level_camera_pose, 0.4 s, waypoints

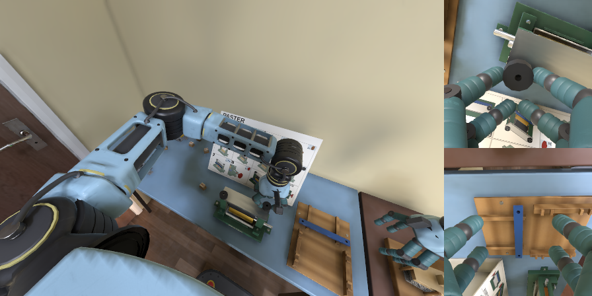R 476 492 119, -21 97 12, -48 0 -88, 66, tips 19 -41 131, 19 41 131, -19 41 131, -19 -41 131. L 150 486 233, 0 100 0, -99 0 16, 24, tips 18 20 131, 19 -20 131, -19 -10 128, -19 8 127. Base. Camera 633, 0 71 71, 100 0 0
R619623280479597512452500412066t500500500i500500500m500500500r500500500 L537622308500600500401500516024t500500500i500500500m500500500r500500500 B500500500

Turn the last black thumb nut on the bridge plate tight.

L535621308500600501403500475029t500503500i500497500m500499500r500501500
